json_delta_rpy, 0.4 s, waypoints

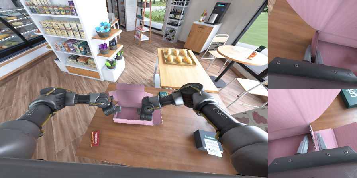R 530 -56 52, 64 0 -76, 0 -100 0, 30. L 527 178 40, 51 -1 -86, -3 -100 0, 9. Base. Camera 127 4 734, 68 4 -73, 6 -100 0

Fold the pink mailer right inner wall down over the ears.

{"right": {"position": {"x": -14.0, "y": -17.6, "z": 61.8}, "rotation": {"roll": 2.5, "pitch": 10.2, "yaw": -0.1}, "grip": 0.22}, "left": {"position": {"x": 1.2, "y": 0.7, "z": -8.6}, "rotation": {"roll": -0.2, "pitch": 0.7, "yaw": -0.5}, "grip": 0.06}}
